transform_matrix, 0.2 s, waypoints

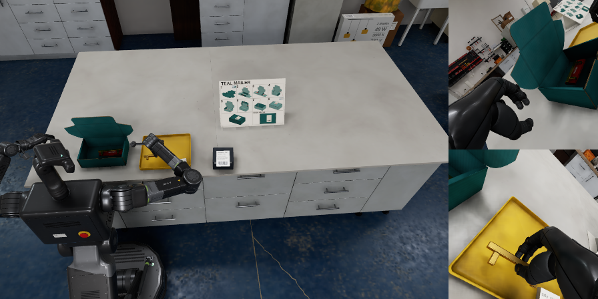R 476 -291 67, -9 0 -100, 100 1 -9, 7, tips 15 35 124, 24 57 125, 6 58 125, -10 42 56, -22 42 51. L 506 274 153, 32 -28 -91, -69 59 -43, 24, tips 15 -27 124, 24 -66 125, 6 -66 125, -10 -40 66, -21 -39 60. Base. Camera -705 -598 1466, 65 -5 -76, -8 -100 0
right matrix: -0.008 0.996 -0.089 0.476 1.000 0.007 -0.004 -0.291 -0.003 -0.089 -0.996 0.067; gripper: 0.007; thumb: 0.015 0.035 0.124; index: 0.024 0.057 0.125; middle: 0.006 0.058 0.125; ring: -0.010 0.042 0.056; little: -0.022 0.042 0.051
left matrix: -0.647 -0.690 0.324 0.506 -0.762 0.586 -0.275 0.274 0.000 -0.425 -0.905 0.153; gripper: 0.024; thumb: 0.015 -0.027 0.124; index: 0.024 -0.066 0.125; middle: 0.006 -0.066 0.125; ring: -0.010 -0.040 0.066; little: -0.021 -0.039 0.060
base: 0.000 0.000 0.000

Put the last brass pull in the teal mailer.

right matrix: -0.008 0.996 -0.094 0.478 0.997 0.014 0.070 -0.253 0.071 -0.093 -0.993 0.092; gripper: 0.000; thumb: 0.017 0.056 0.117; index: 0.022 0.048 0.123; middle: 0.005 0.049 0.121; little: -0.021 0.041 0.052
left matrix: -0.647 -0.689 0.325 0.505 -0.762 0.586 -0.275 0.274 -0.001 -0.426 -0.905 0.153; index: 0.024 -0.066 0.126
